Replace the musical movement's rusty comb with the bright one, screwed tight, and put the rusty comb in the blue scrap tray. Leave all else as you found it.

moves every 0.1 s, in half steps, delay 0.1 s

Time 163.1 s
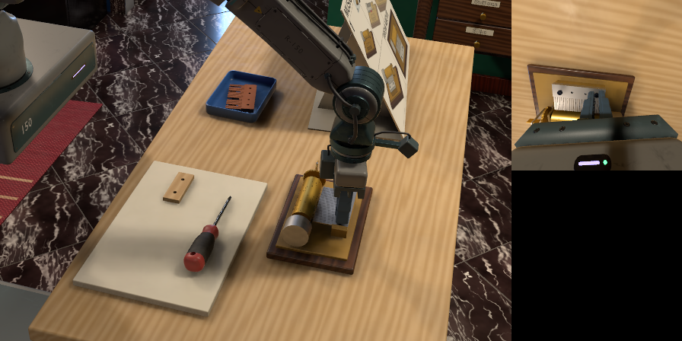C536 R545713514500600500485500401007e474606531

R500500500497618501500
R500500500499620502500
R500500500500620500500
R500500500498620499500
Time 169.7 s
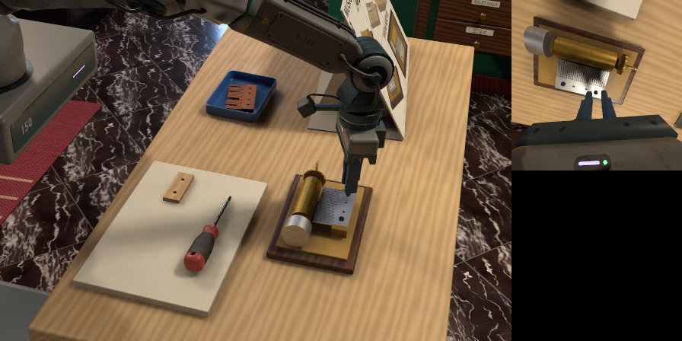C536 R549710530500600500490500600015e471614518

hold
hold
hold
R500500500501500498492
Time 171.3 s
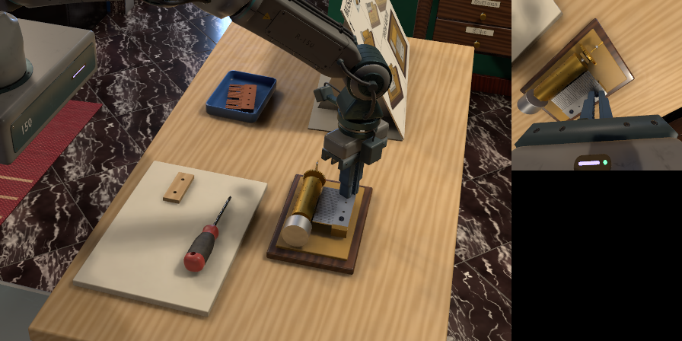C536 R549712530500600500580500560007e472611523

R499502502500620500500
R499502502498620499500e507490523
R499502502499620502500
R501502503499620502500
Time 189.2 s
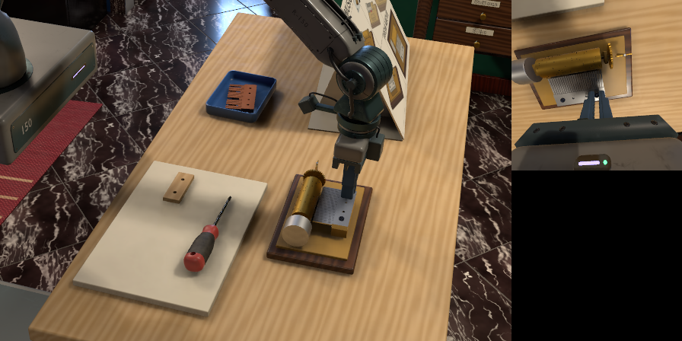C536 R549713530500600500532500595007e481611566

R500500500500450500500
R500500500502404501500
R499498497502384501500
R500500500500380500500
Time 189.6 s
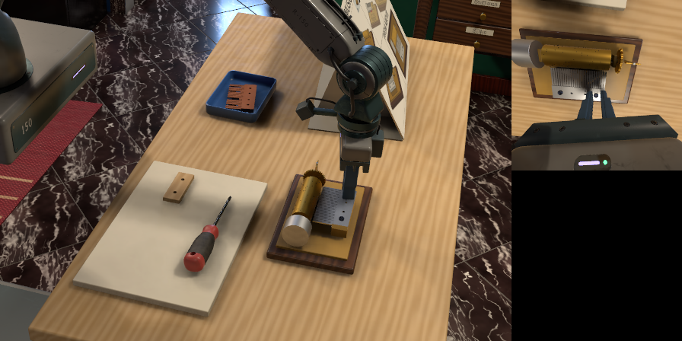C536 R549713531500600500496500600013e481610563

R500500500500380500500
R500500500502380501500
R501500498502380501500
R500500500502380501500
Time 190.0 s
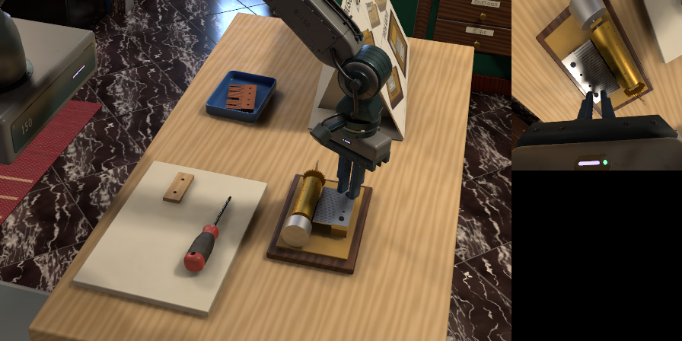C536 R549713531500600500420500560013e480608557

R500498500502380501500
R498498499503380499500
R498500499503380499500
R500500500500380500500
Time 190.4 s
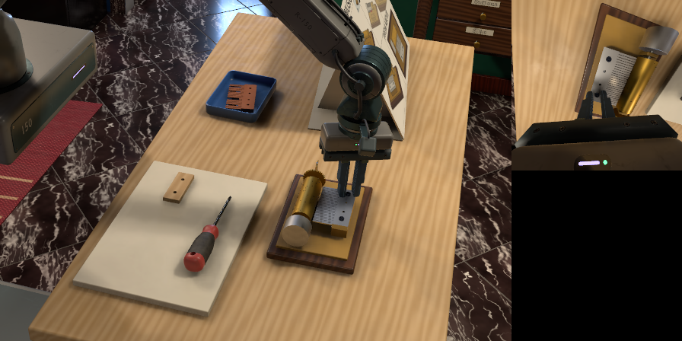C536 R549713531500600500403500475013e478606550

R500500500500380500500
R500500500502380501500
R500500500502380501500
R500500500502380501500
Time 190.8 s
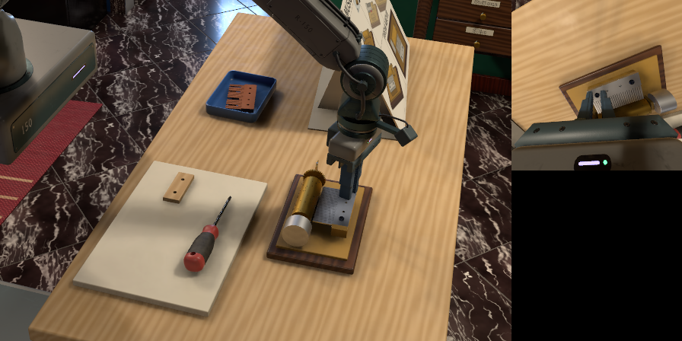C536 R549712530500600500458500409013e477606543

R499500502500380500500
R498500499501380498500
R500500500503380499500
R500500500502380501500
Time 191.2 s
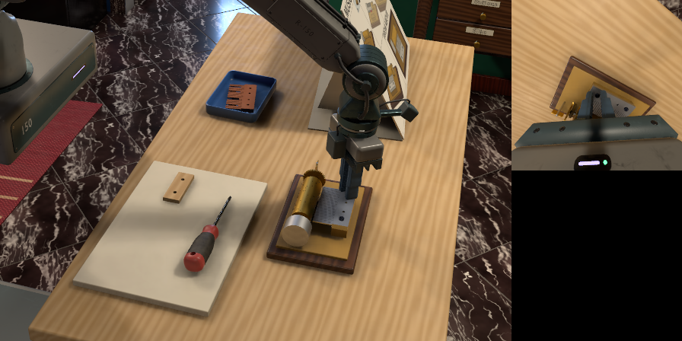C536 R549712530500600500545500411013e475606536

R500500500500378500500
R500500500500378500500
R500500500500380500500
R500500500502380501500
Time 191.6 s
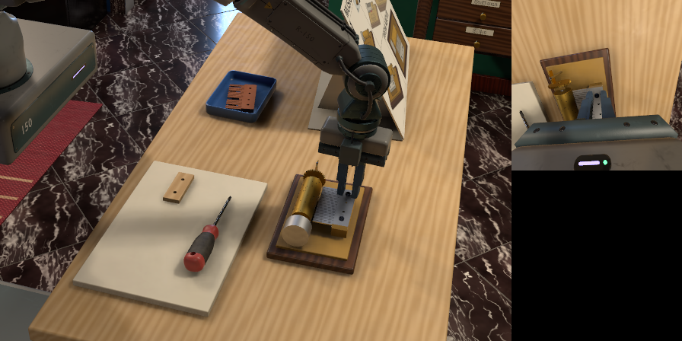C536 R549712530500600500598500480013e474608530

R500500500502380501500
R500500500503380499500
R500500500501380498500
R500500500501380498500
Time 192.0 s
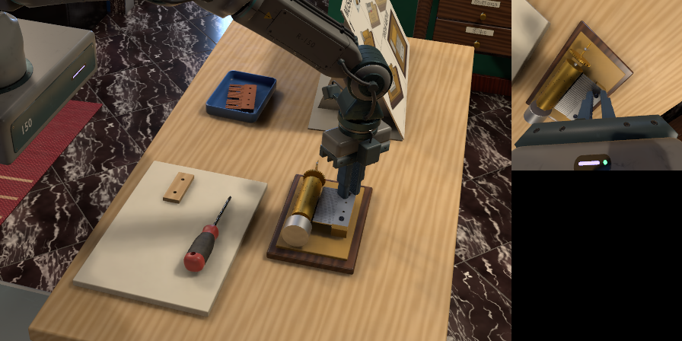C536 R549713530500600500577500563013e473611524

R500500500500380500500
R500500500502388501500
R500498500502430501500
R500500500500474500500
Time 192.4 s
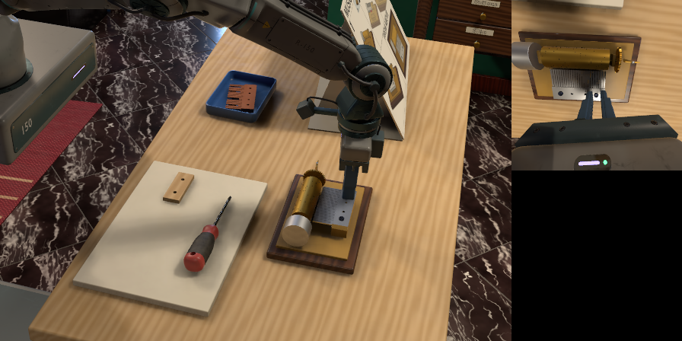C536 R549712530500600500501500600013e471615519

hold
hold
R498500499500502500494
hold
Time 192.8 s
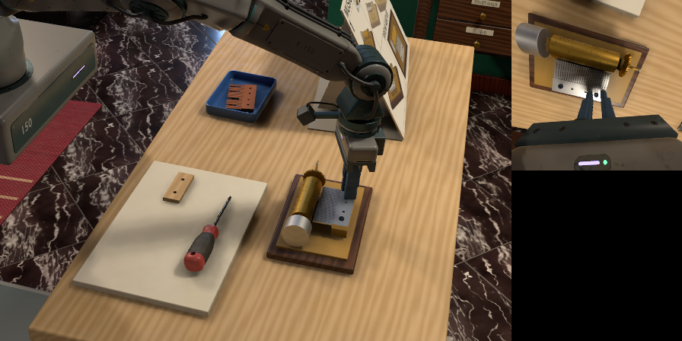C536 R549712530500600500490500599013e471615519

R500500500500500500500
R500500500500500500497
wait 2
R500500500500508500500
R499500502500550500500e501498503
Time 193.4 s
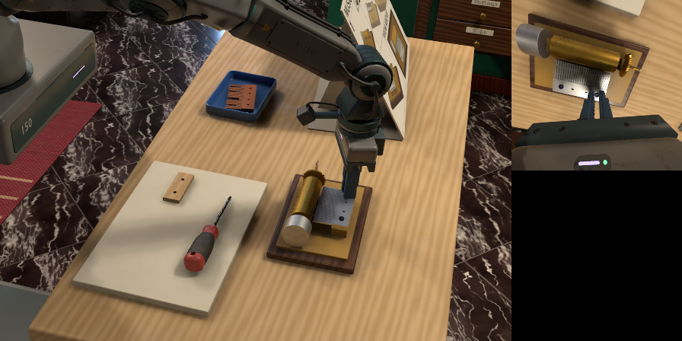C536 R549712530500600500490500600008e471615519

R499500502500594500500
R499500502500616500500
R499500502500620500500
R499500502500620500500
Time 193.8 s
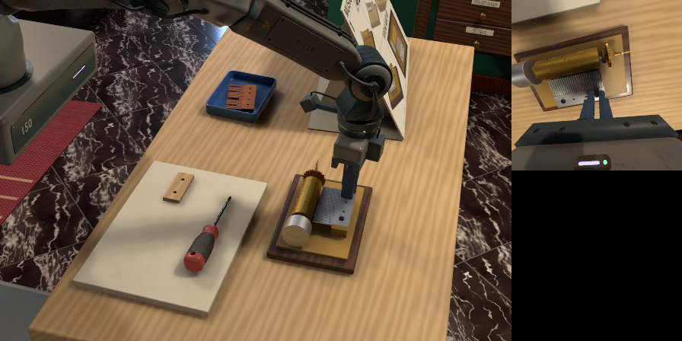C536 R549712530500600500546500589008e472613521

R499500502497620501500
R499500502497620501500
R499500502500620500500
R499500502500620500500
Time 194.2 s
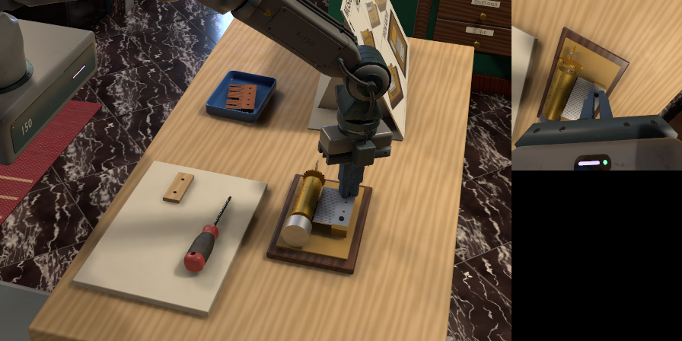C536 R549712530500600500598500520008e473609527

R499500502499620502500
R499500502499620502500
R501500503500620500500
R502500501498620499500
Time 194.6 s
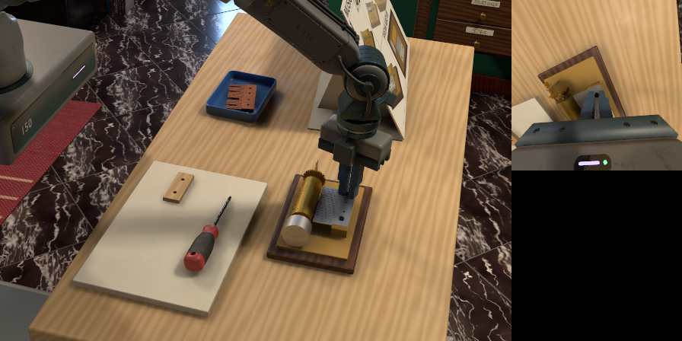C536 R549713530500600500577500436008e475607533

R502500501498620499500
R502500501500622500500
R502500501500622500500
R502500501500620500500
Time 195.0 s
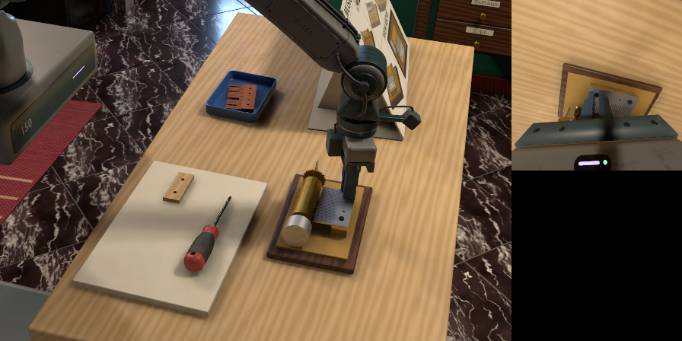C536 R549713530500600500498500400008e476606540

R502500501498620499500
R500500500498620499500
R500500500498620499500e508502529
R500500500500620500500
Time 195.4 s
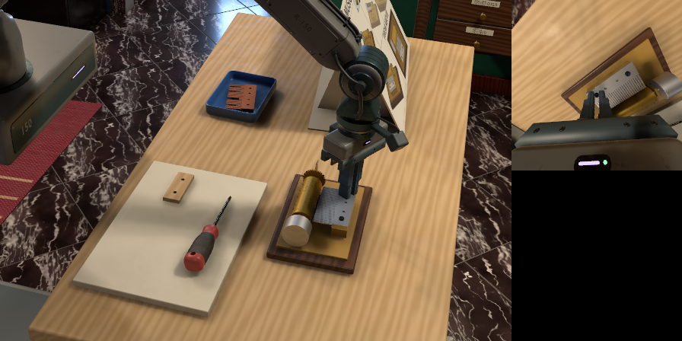C536 R549713530500600500421500439008e478605548

R500500500500620500500
R500500500499620502500
R500500500497620501500
R500500500498620499500
